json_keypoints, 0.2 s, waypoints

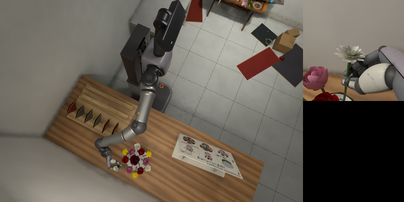R 124 -709 213, 92 11 -38, 3 -98 -21, 0, tips 13 35 104, 18 46 105, 3 44 106, -11 39 102. Base. Camera 231 -488 1427, -9 21 -97, 90 44 1
{"arm": {"points": [13.4, -722.0, 258.6, 123.5, -699.1, 215.5, 124.1, -718.7, 211.3], "thumb": [12.9, 34.6, 104.4], "index": [18.0, 46.4, 105.5], "middle": [3.1, 43.5, 105.8], "ring": [-10.6, 39.2, 102.2]}, "base": [0.0, 0.0, 0.000]}

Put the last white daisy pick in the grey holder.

{"arm": {"points": [9.7, -715.0, 239.3, 119.8, -692.2, 196.3, 120.4, -711.7, 192.1], "thumb": [13.8, 39.6, 102.6], "index": [17.3, 43.1, 104.0], "middle": [3.3, 41.7, 104.9], "ring": [-10.6, 39.1, 102.2]}, "base": [0.1, 0.0, 0.000]}
